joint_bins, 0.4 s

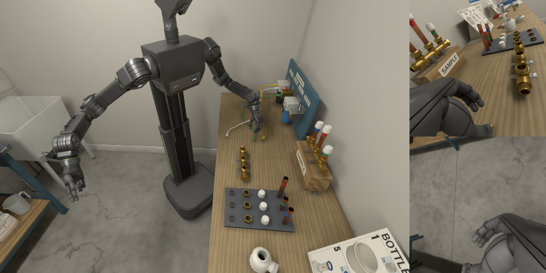R joints -47 42 59 104 60 -59 145, 305 -652 1116, 94 -10 -32, -34 -34 -88, 33, tips 13 16 104, 20 62 105, 6 62 105, -8 34 56, -18 33 50. L joints -25 32 10 111 55 -51 -8, 372 296 948, -1 -31 -95, -99 14 -4, 28, tips 13 -20 104, 20 -60 105, 5 -60 105, -8 -34 55, -18 -32 50. Torso joints 927. Base. Camera 922 -495 1723, -60 45 -66, 63 77 -5

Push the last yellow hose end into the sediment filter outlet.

128 128 128 128 128 128 128 105 128 128 128 128 128 128 128 128 128 128 128 128 128 128 128 151 110 132 99 77 135 162 105 128 128 128 128 128 128 128 128 128 128 128 128 128 128 128 128 128 128 128
